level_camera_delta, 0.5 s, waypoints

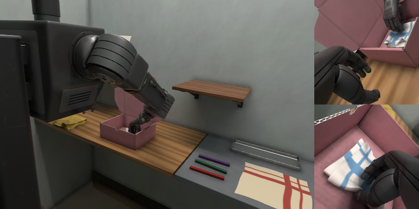R -92 500 1018, 2 100 -1, -87 2 50, 21, tips 13 23 104, 18 57 106, 3 56 106, -11 56 103, -23 57 92. L -366 392 1075, 16 98 7, -89 17 -42, 33, tips 13 -17 104, 18 -62 105, 3 -62 105, -11 -62 102, -23 -64 92. Base. Camera 528, 2 29 96, 100 -7 0

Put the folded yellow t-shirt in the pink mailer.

R510367469507509512501t500498500i499499500m500500500r501501500l500502499 L500500500500500500499t500501500i500500500m500500500r500499500l499500500 B500500500
